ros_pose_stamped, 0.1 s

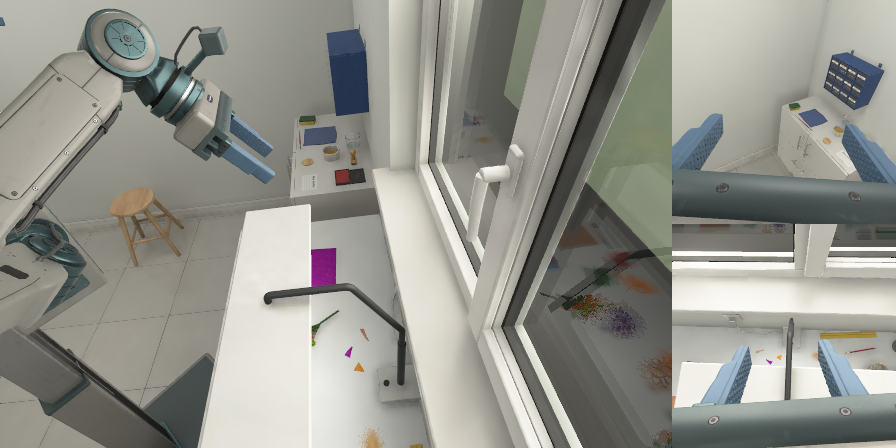R 391 -565 1569, 46 -37 -81, -62 -78 1, 61. L 323 523 1678, 94 20 -29, 21 -98 0, 110. Camera 148 -966 1849, 49 54 -68, 66 -74 -11
right_pose: {position: {x: 0.3905, y: -0.5648, z: 1.5690}, orientation: {x: 0.898, y: -0.312, z: 0.292, w: 0.104}}
right_gripper: {position: 0.0610}
left_pose: {position: {x: 0.3225, y: 0.5230, z: 1.6778}, orientation: {x: -0.799, y: -0.084, z: -0.592, w: 0.060}}
left_gripper: {position: 0.1100}

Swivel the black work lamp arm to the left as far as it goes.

right_pose: {position: {x: 0.3966, y: -0.5653, z: 1.5462}, orientation: {x: 0.902, y: -0.359, z: 0.223, w: 0.088}}
right_gripper: {position: 0.0540}
left_pose: {position: {x: 0.3232, y: 0.5232, z: 1.6777}, orientation: {x: -0.799, y: -0.083, z: -0.592, w: 0.060}}
